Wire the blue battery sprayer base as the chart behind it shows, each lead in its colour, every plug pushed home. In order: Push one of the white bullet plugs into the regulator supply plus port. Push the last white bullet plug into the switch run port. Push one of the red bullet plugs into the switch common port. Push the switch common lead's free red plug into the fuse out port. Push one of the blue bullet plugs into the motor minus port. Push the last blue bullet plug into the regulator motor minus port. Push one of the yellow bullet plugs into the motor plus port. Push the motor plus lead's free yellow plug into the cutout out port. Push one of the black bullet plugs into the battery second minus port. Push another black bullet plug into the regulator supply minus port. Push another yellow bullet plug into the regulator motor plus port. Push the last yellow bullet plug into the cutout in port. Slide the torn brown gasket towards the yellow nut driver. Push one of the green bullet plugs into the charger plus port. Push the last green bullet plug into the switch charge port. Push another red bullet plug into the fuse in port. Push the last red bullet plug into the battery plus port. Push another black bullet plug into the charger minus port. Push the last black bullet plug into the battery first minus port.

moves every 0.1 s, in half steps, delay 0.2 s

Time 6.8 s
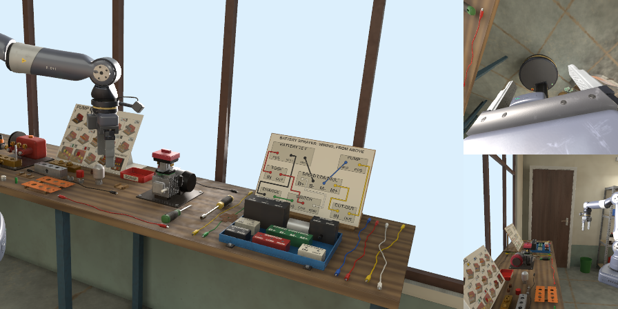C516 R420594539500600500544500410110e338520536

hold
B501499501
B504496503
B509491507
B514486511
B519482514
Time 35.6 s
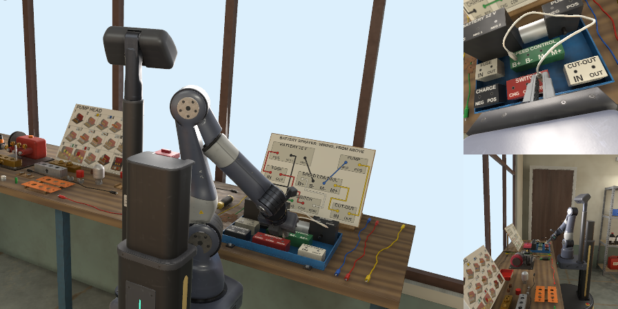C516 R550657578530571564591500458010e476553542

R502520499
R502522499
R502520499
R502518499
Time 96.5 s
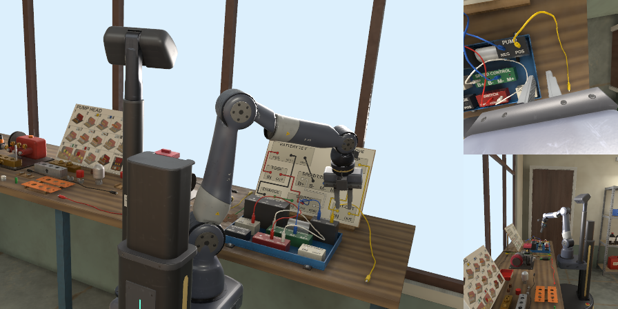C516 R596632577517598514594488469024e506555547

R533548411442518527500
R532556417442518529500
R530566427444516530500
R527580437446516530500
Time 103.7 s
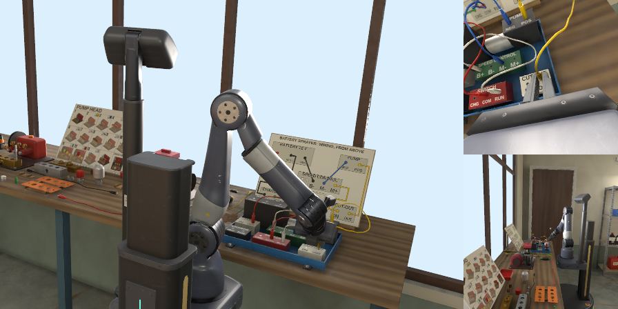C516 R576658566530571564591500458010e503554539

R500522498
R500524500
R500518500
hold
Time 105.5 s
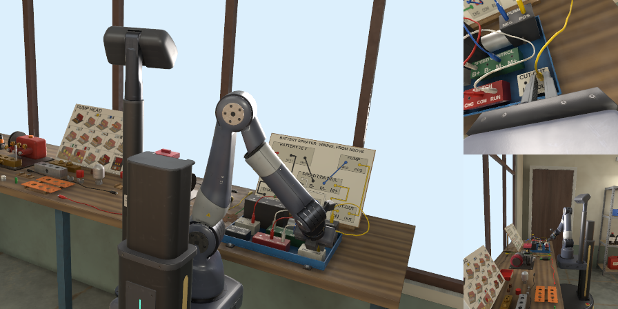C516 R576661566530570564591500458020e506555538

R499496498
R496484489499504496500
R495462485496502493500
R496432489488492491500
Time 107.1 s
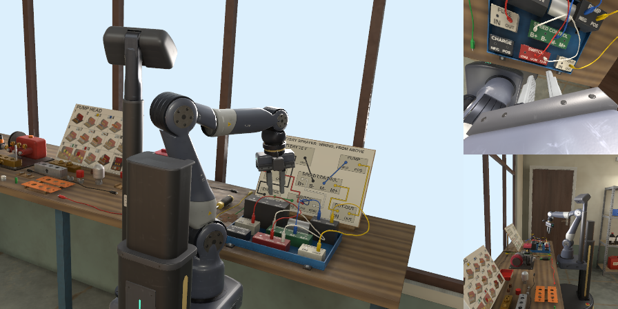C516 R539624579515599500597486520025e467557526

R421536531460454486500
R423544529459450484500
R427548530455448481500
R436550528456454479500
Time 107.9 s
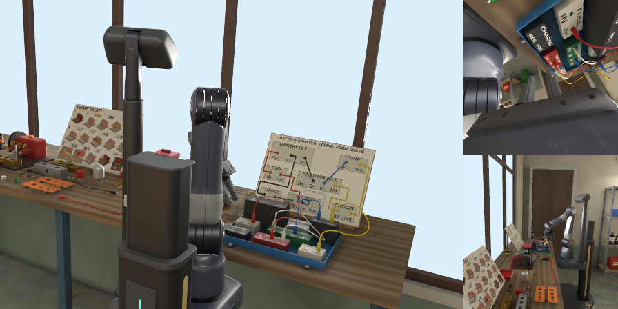C516 R509639591555576465558495581025e489553537

hold
R500502500
hold
hold
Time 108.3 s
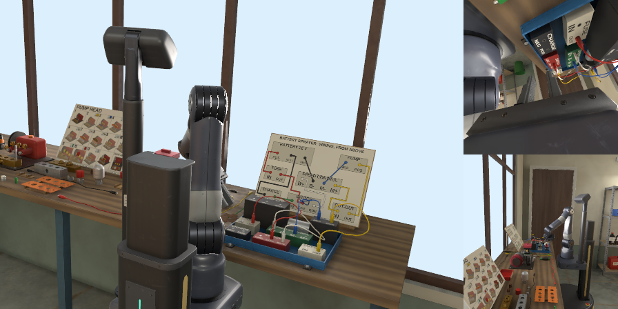C516 R506642592560570462553500585025e487553547

R500500498 B499505500
B498518499
B496532498
B495538498
B495533498
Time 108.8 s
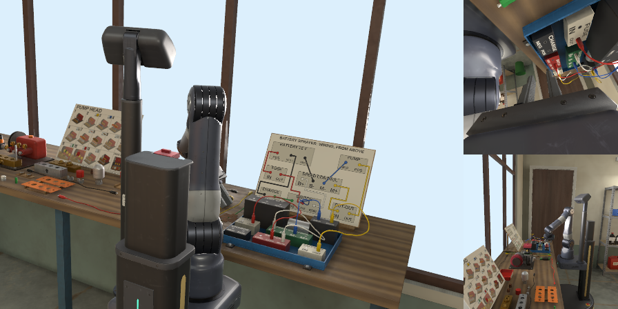C516 R504642593560571462554500584025e484553548

B497519499
B500509500
B501513501
B500527501
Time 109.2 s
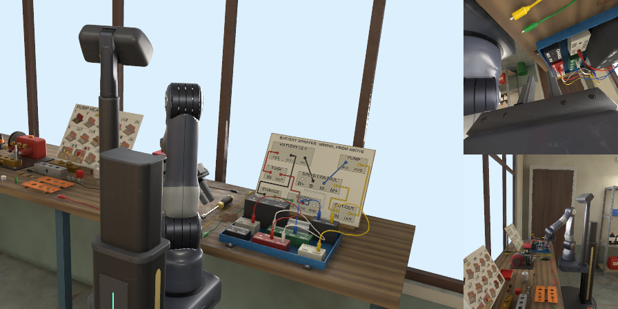C516 R490642597560570462554500584025e471553552

B500541501
B501551501
B501557501
B501559501
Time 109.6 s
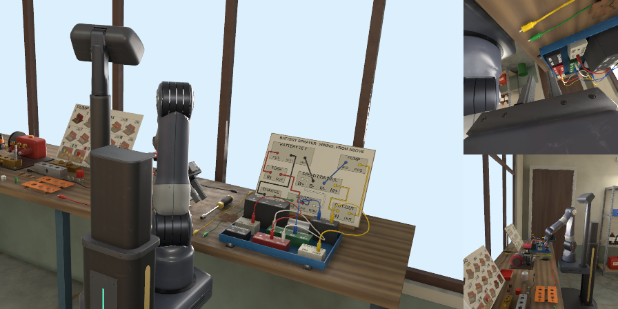C516 R481642602560571462554500584025e461553557

B500558502
B500553502
B501545501
B501534500
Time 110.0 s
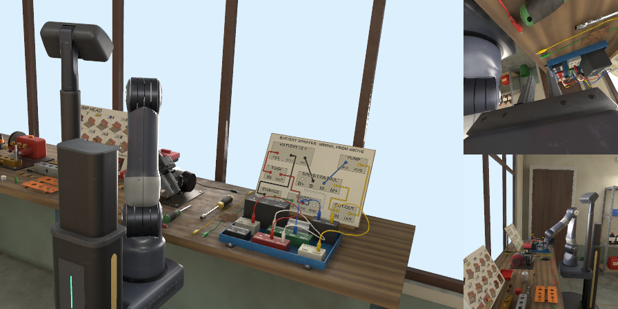C516 R457642614560570462553500585025e438553568

B500521500
hold
hold
hold
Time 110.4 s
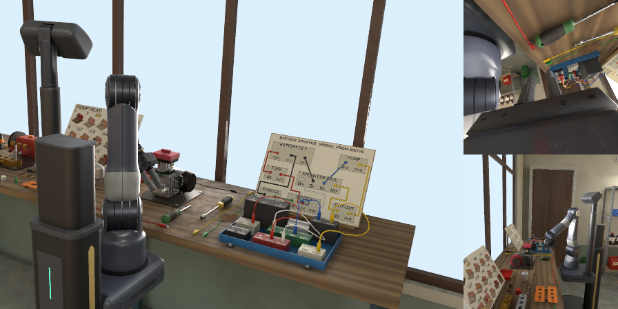C516 R442642621560570462553500585025e423553575

hold
hold
hold
R502498500502500500503
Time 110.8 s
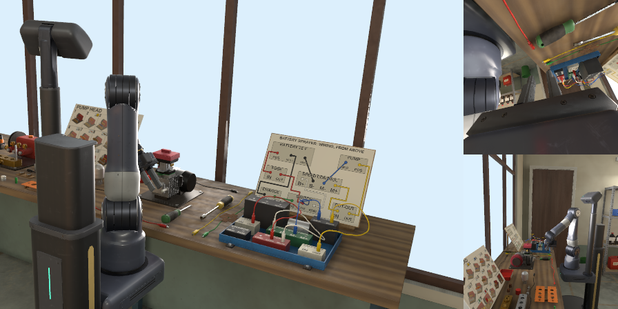C516 R443642620560570462553500585025e424553575

R503488505507500504500
R508476516513498507500
R523468542516494510500
R540466567515490514500
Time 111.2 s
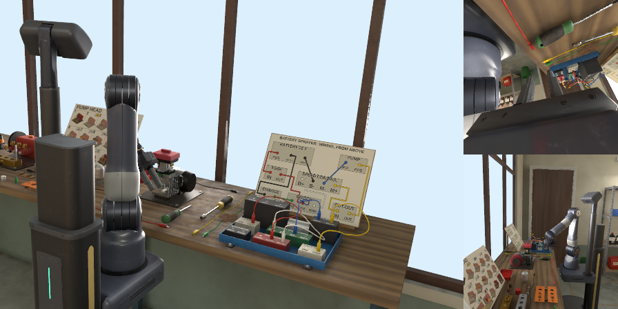C516 R443641621559572464553498585028e424553573

R554468585511488513500
R565474591508486510500
R571480591504482507500
R575484592503482505500
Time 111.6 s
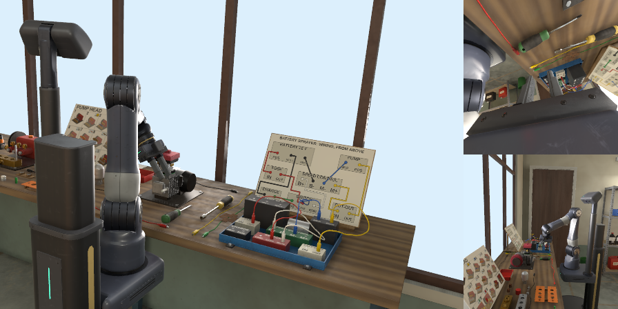C516 R451634634554581475548494587028e424553572

R577492590500482502500
R578500588498482500500
R579506591498482500500
R578514588499484498500
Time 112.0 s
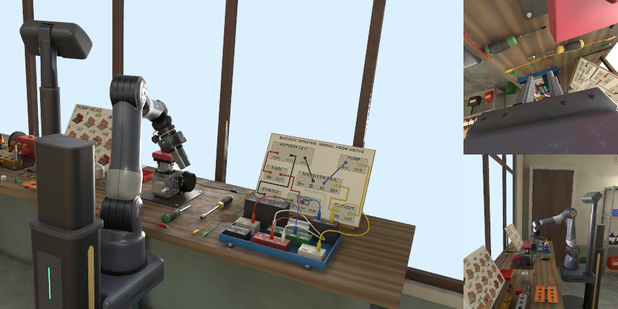C516 R466630655553583483537495593028e426554586

R580524587497484497500
R577530584496486499500
R573540583498488500500
R569550582499490498500
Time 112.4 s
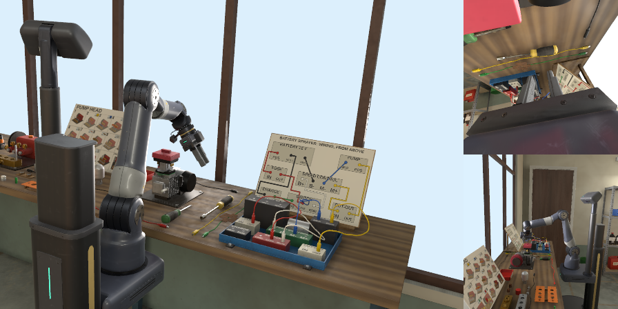C516 R484633674555583488526498597028e433559604

R566558579
R562568576
R555576573500500498500
R550582567500502498500
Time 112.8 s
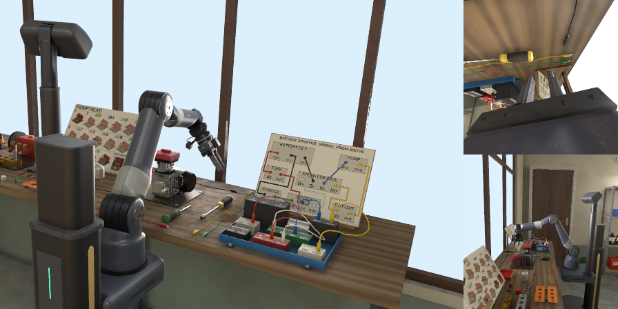C516 R499643693556582490519499598028e442571622

R537576552
R526568539500502500500
R513548522
R506532510500500500500
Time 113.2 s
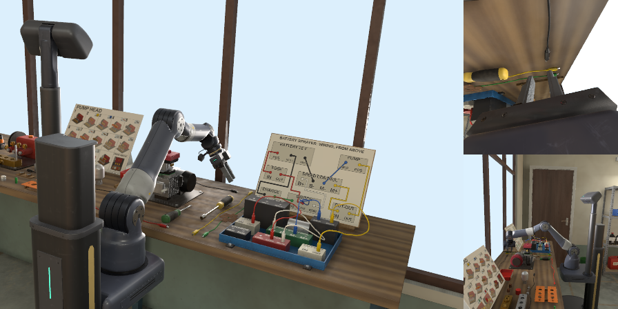C516 R510660707556582489520500598028e450588638

R501514502500500500500
hold
R499500498
hold
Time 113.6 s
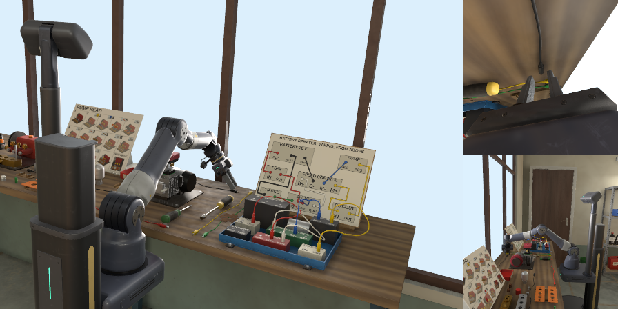C516 R512667711556582488521500598028e452595642

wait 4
R501498496
hold
hold
hold
R502500500500496500500
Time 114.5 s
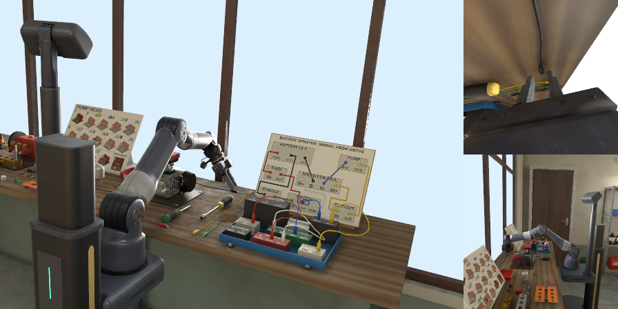C516 R512667710556582488521500598028e451594642

R503502503500486500500
R507504506500480500500
R507504506500482500500
R506508501502490500500
R502510499
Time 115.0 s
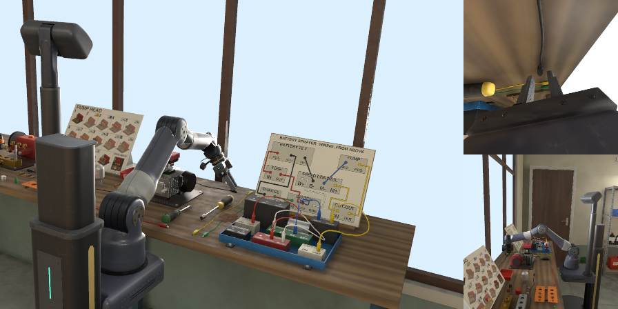C516 R513668711557582492513500599028e452593641

R500510498
R499510498
R499510498
R500510500
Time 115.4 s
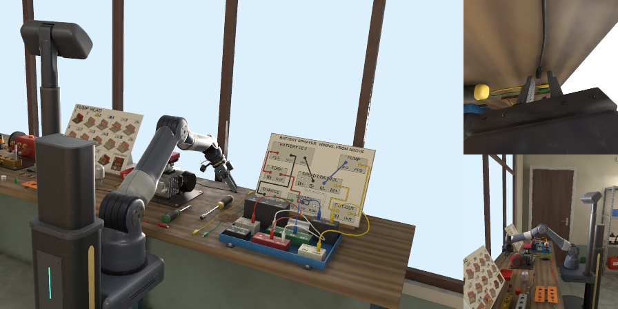C516 R514671712557582496508500600028e452593641

R500510498
R500498498
hold
hold
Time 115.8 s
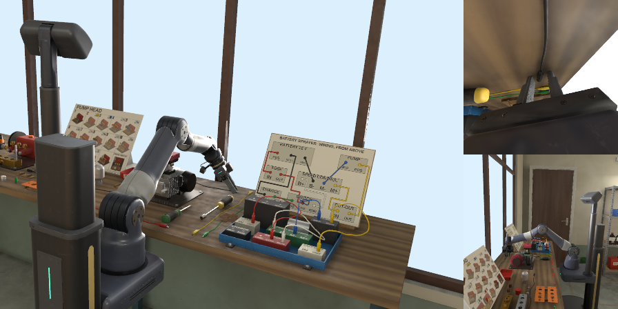C516 R513672712557582495508500600028e452593641

hold
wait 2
R500500498500500500472
hold
hold
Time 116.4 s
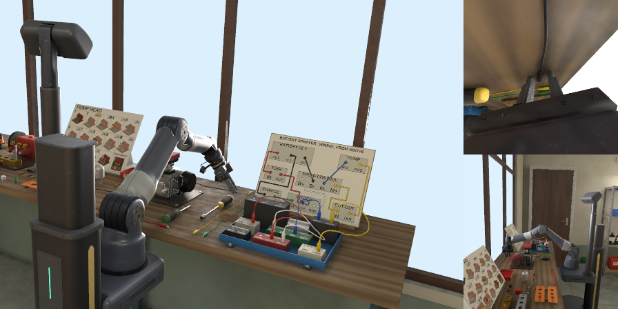C516 R513672712557582495508500600027e452593641

hold
hold
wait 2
R502484500502500499500
R501464502508500500500
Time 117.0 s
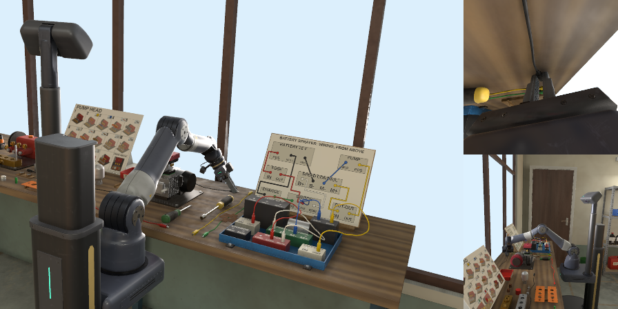C516 R513672712557582495508500600010e452593641

R503428505516502502500
R507400506524504502500
R511384507530506503500
R515374508535506506500
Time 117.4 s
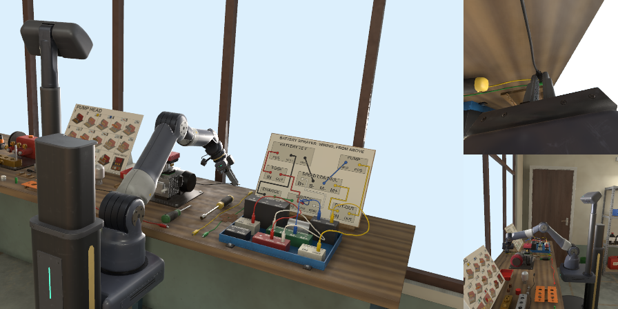C516 R514661713557582502509492599010e451589638

R519372507539506509500
R524370504543508510500
R531372497546510513500
R535378490548510515500
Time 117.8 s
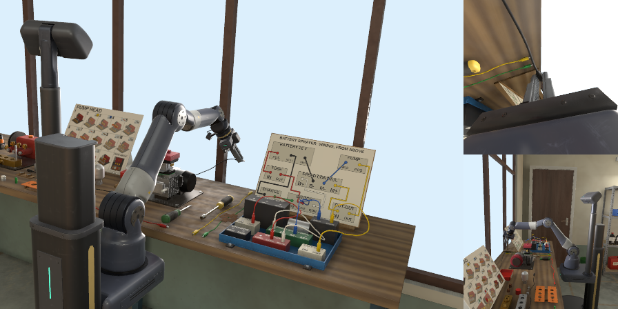C516 R517634715553582522515465593010e451578627

R544386480551512520500
R551396467556516525500
R560422446556520534500
R563450426554524540500
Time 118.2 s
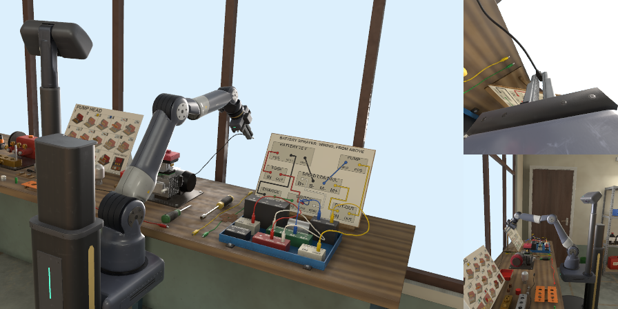C516 R526608712545576547530437572010e453570615

R562480412550528541500
R556506400545532544500
R545528396539534544500
R538542392535534541500
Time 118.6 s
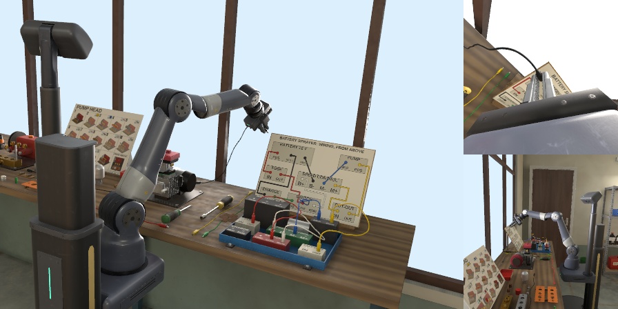C516 R540600695536564568561429535010e457564601

R530548392530536538500
R526552391526538537500
R520554390524538537500
R516558389525538535500
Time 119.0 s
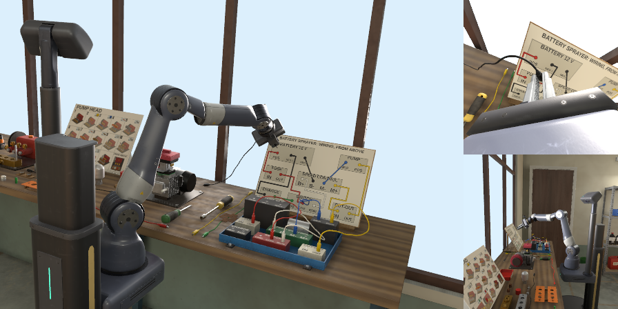C516 R548609672536557574586448498010e455560588

R510558387523540532500
R504556388520540529500
R498558387518540527500
R497558390517540525500
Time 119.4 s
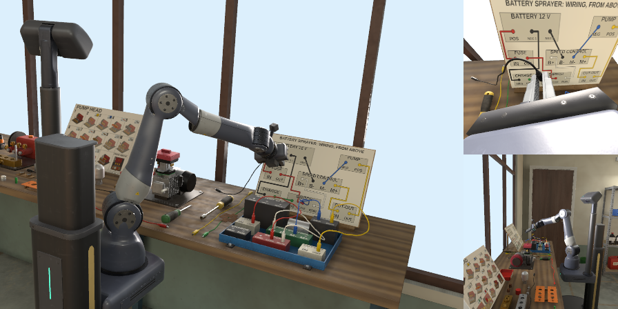C516 R551622647544554572590475464010e453558580

R495554406511534523500
R495548427506526518500
R497540458503514513500
R500530484500506508500
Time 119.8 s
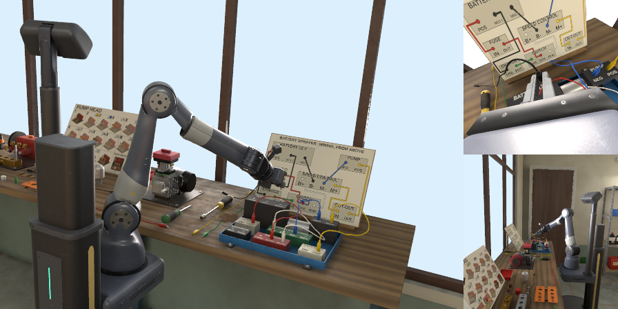C516 R551634625553555565579496439010e450556575

R501518496
hold
hold
hold
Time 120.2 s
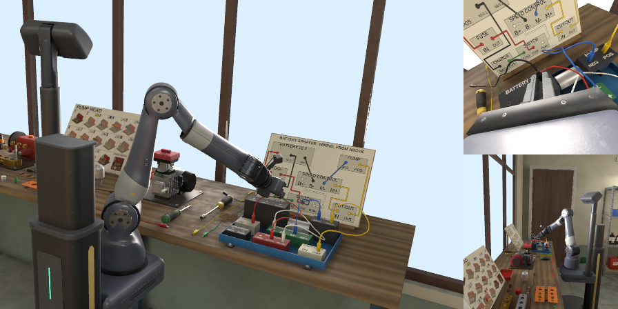C516 R550640621553557562576500435010e452557574

hold
hold
hold
R500498502
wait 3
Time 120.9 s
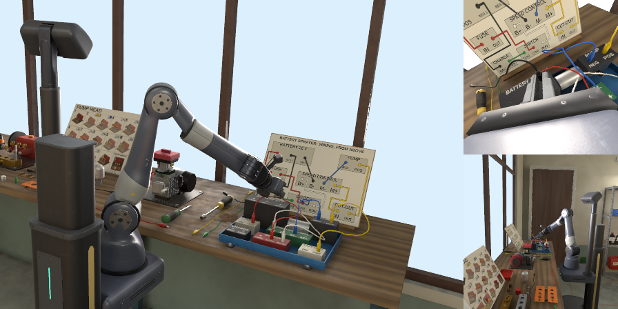C516 R550640621553557562576500435010e452557574

R500516498
R503530497
R503528497
R500518498
R498516500
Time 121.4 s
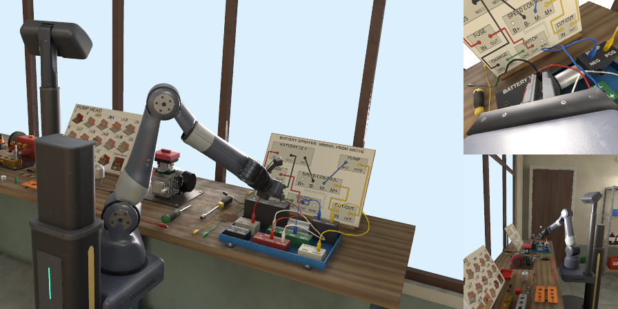C516 R551643621553557562576500435010e454558574

R500520500
R500522500
R500524500
hold
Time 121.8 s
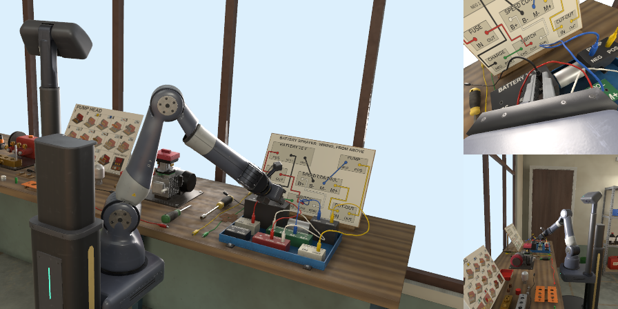C516 R551646621554556563576500435010e456558575

hold
R500512500
R500506500
hold
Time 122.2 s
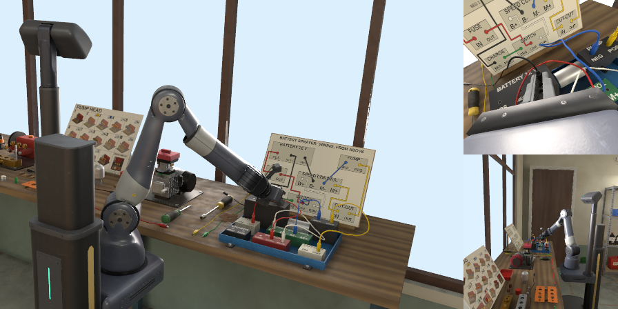C516 R551647621554556563576500435010e457559575

hold
R500500500500500500500
hold
hold
hold
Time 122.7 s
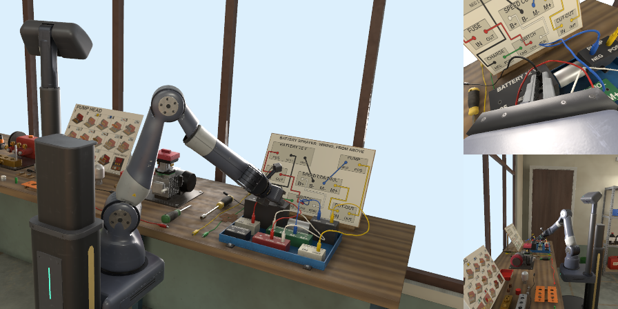C516 R551647621554556563576500435010e457559575

R500500500500500500514
hold
hold
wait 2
R497494495498500501500
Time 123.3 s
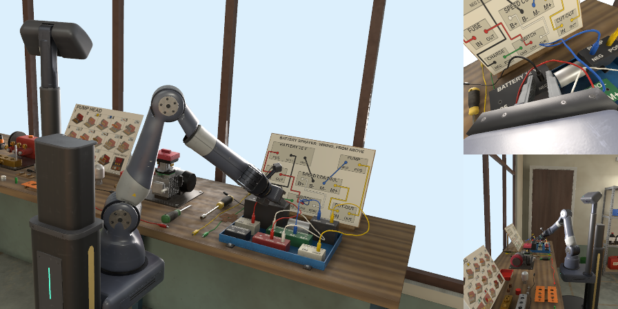C516 R551647621554556563576500435024e457559575

R490488489495500505500
R481478483487500511500
R476470478479500518500
R476464478472500524500
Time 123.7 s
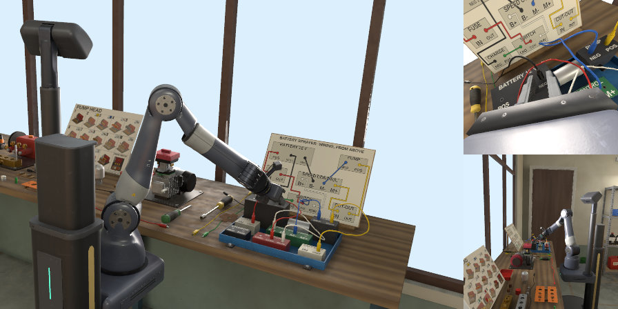C516 R549644619551562560576500435024e453557574

R477460476466500531500
R479450475456500539500
R479434475448500545500
R475420486453502540500
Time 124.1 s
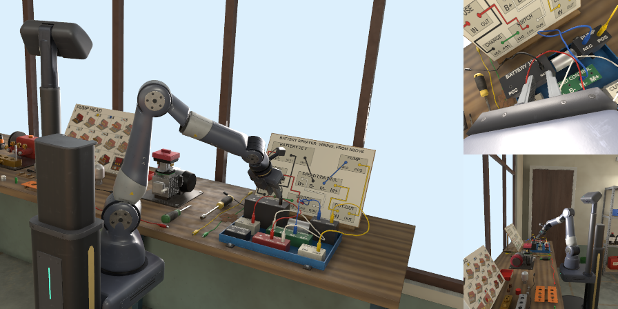C516 R544637614537581545577500436024e447556574

R470414507472506524500
R461436542496520516500
R457474576519540517500
R460504593530554521500
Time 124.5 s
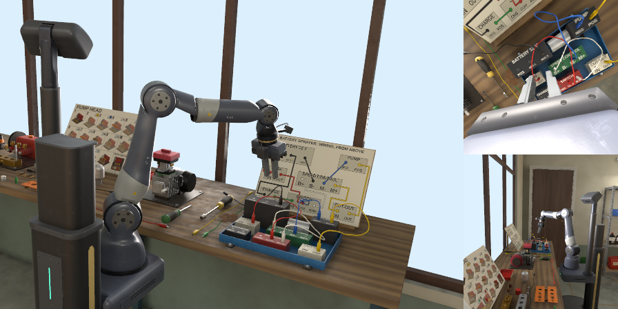C516 R539619614518596520573501432024e449556577

R461516596531560526500
R460524593530562530500
R460530593527560535500
R461534594524556538500
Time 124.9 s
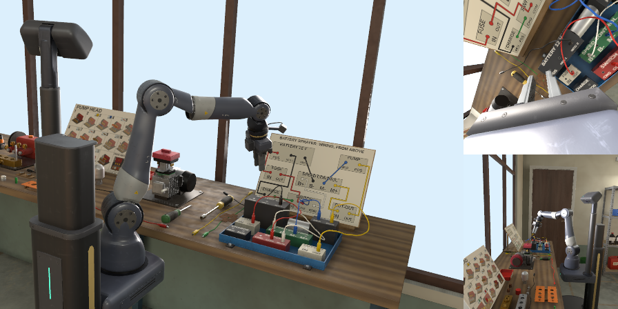C516 R530620634512594533537526411024e446556579

R461540594521556542500
R459546595517556543500
R460548593512552544500
R461552594510550545500
